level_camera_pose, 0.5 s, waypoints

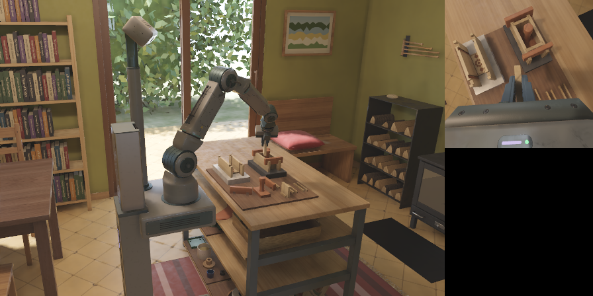R 230 628 1915, 0 85 53, 100 -1 1, 11. Base. Camera 863, 0 32 95, 100 -1 0
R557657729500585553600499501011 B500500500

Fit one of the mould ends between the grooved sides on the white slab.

R536659747529585545585499447000
